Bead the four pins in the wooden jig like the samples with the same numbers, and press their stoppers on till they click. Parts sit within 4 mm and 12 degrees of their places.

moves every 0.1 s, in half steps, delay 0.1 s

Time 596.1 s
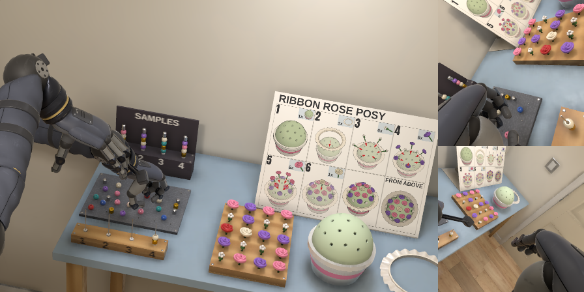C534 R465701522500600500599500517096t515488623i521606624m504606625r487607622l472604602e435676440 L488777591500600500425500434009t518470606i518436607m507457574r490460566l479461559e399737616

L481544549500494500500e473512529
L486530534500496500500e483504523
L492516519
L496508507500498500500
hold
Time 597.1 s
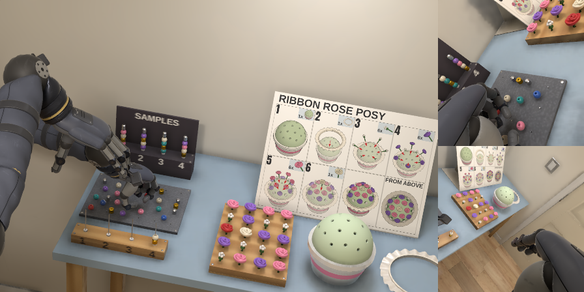C534 R465701522500600500599500517096t515488623i521606624m504606625r487607622l472604602e435676440 L485786600500600500428500431009t518470606i518436607m507457574r490460566l479461559e394739620

L505534498t500498499i500502499m500500498r500500499l500500499
L503522499t500497500i500503500m499500500r499500500l500501500
L500512500t500496500i500504500
L500506500t500496501i500504501m500500501r500500501l500500501
Li500504501
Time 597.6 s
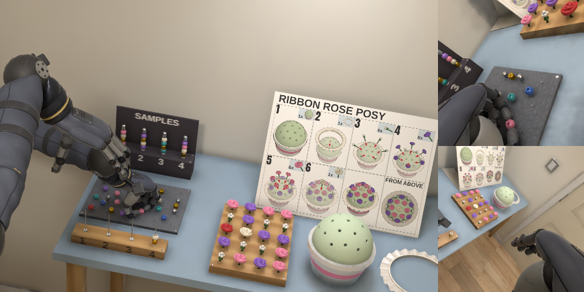C534 R465701522500600500599500517096t515488623i521606624m504606625r487607622l472604602e435676440 L486791599500600500428500431004t518467606i518439607m506457574r490460566l479461559e394740618

Lt500502500i500501500
Lt500501499i500501499m500500498r500500498l500500498
Lm500500497r500500497
L497500501t500498499i500503499m500500497l501500497
L497484501502502501500i500502500m500500497r500500497
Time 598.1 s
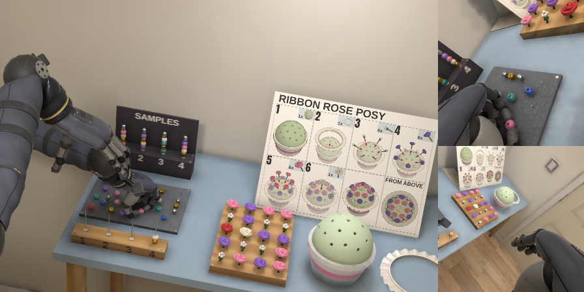C534 R465701522500600500599500517096t515488623i521606624m504606625r487607622l472604602e435676440 L486791599500600500428500431004t518467606i518440607m506457571r490460564l479461558e394741618

L501464498502504501500m500500497l501499498
L509444480500506500500t500498500r500499498
L514436462500506500500i500502499r500499498l500499499
L520434442500508500500l500500499
L523438433500508500500
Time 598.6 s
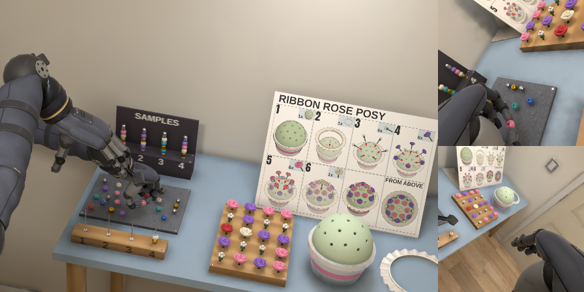C534 R465701522500600500599500517096t515488623i521606624m504606625r487607622l472604602e435676440 L488777592500600500424500435003t517467606i518441607m506457569r490459561l479460555e399737616

L525448425500508500500e543472458
L527458421500506500500
L525474425500506500500
L521490432500508500500
L516500450500506500500
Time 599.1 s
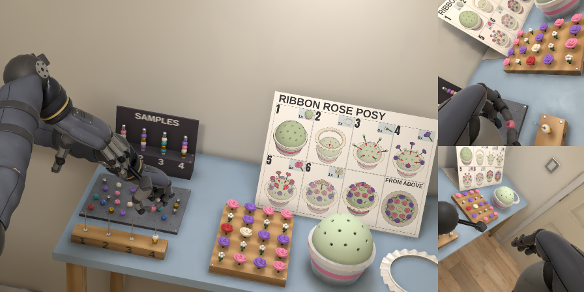C534 R465701522500600500599500517096t515488623i521606624m504606625r487607622l472604602e435676440 L495768571500600500420500441003t517467606i518441607m506457569r490459561l479460555e408731603

L511506467500504500500
L506506485
L503504495498502499500
hold
hold
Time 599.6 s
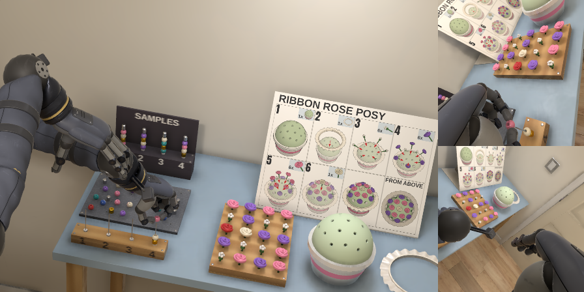C534 R465701522500600500599500517096t515488623i521606624m504606625r487607622l472604602e435676440 L497769568500600500419500442003t517467606i518441607m506457569r490459561l479460555e409730599

hold
L500506500
L500512500
L498514499
L500518500
L500534500
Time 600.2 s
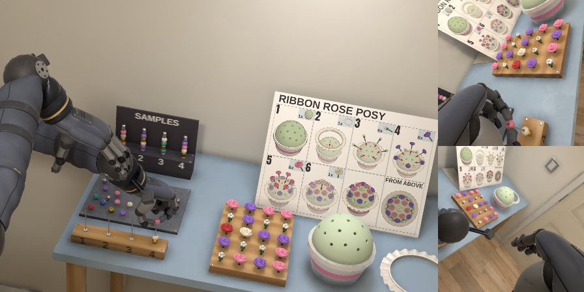C534 R465701522500600500599500517096t515488623i521606624m504606625r487607622l472604602e435676440 L496772568500600500419500442003t517467606i518441607m506457569r490459561l479460555e409731599

L498548499
L498538499t500499500i500501500
L500518500t500501500i500499500
Lt500502500i500498500
Lt500502500
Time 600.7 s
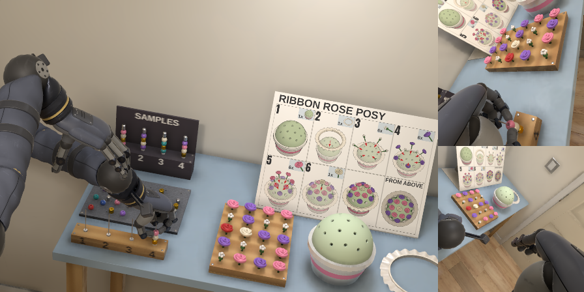C534 R465701522500600500599500517096t515488623i521606624m504606625r487607622l472604602e435676440 L497780568500600500419500442004t517468607i518440608m506457569r490459561l479460555e407733597

hold
Li500499500m500500502r500500502l500500501
L499496502t500501500i499497500m500500504l500500502
L499478502500502500500m500500504r500501504
L498456504500504500500m500500503l500500502e507488517
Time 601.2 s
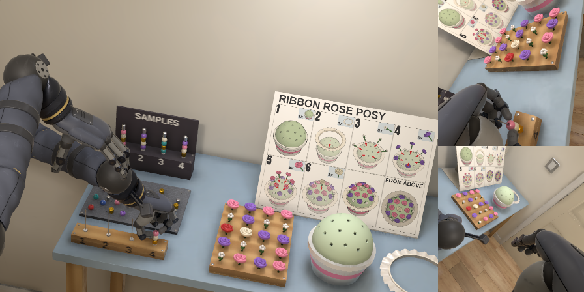C534 R465701522500600500599500517096t515488623i521606624m504606625r487607622l472604602e435676440 L496779568500600500418500442007t517470607i518437608m506457571r490459562l479460556e407733598

L490440515500506500500i500499500m500500502r500500502l500500502e503490536
L476440532500508500500r500500502e492498553
L456468556500510500500
L441502575500510500500l500501501
L438534580499510502500
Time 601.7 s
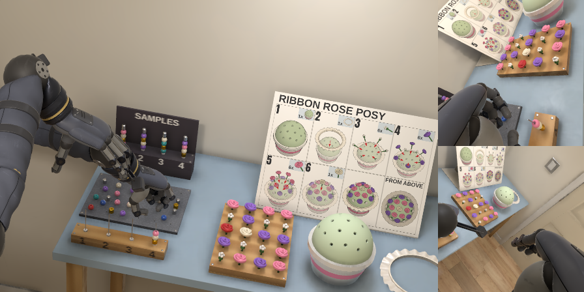C534 R465701522500600500599500517096t515488623i521606624m504606625r487607622l472604602e435676440 L490768577501600500415501448009t517470607i518436608m506457574r490460566l478460559e402735614

L444550574499508502500
L452558563500508500500
L458558552502508501500l501500500
L469544540502508501500e459506542
L478530529500506500500
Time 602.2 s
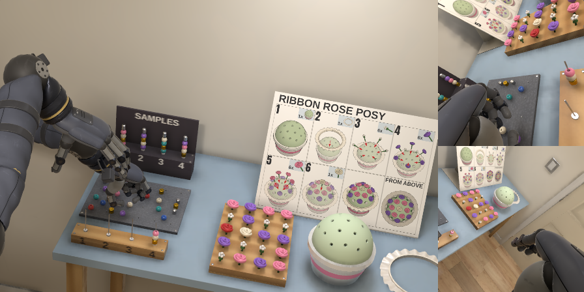C534 R465701522500600500599500517096t515488623i521606624m504606625r487607622l472604602e435676440 L476781594500600500411500455009t517470607i518436608m506457574r490460566l479461559e386741629

L489516517
L494508506
hold
hold
L500500500
